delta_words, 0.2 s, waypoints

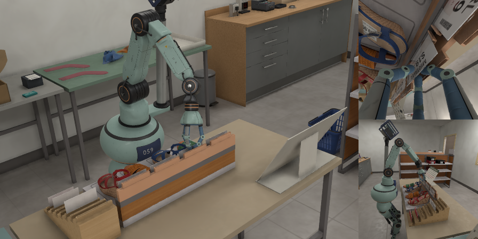R -3 859 1569, -6 92 -40, 60 -28 -75, 16, tips 0 -18 146, 12 6 144, -14 9 146. Base. Camera 1049, -3 42 91, 100 6 0

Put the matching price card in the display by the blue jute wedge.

R up 1 near 1 tipaway 0 open 5t500501502i509506502m499501501 B500500500
